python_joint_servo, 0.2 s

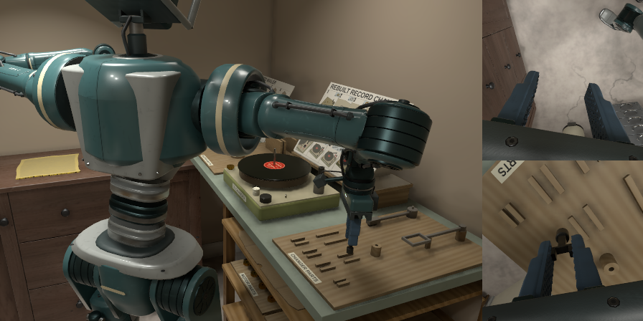R joints 78 119 -106 134 -104 67 -92, 188 -447 93, 0 0 -100, 94 33 0, 21. L joints 128 85 -116 132 -79 96 -20, 309 330 252, 0 0 -100, -92 -39 0, 50. Torso joints 494. Base. Camera -667 -520 583, 87 36 -35, 39 -92 1
right.servo_j([1.364, 2.073, -1.844, 2.333, -1.821, 1.171, -1.614])
right.gripper.move(0.021)
left.servo_j([2.235, 1.477, -2.023, 2.307, -1.387, 1.683, -0.345])
left.gripper.move(0.050)
torso.move(0.494)
base.move(0.000, 0.000, 0.000)

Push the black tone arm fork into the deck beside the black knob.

right.servo_j([1.391, 1.910, -1.745, 2.327, -1.766, 1.276, -1.547])
right.gripper.move(0.000)
left.servo_j([2.236, 1.475, -2.022, 2.305, -1.386, 1.683, -0.344])
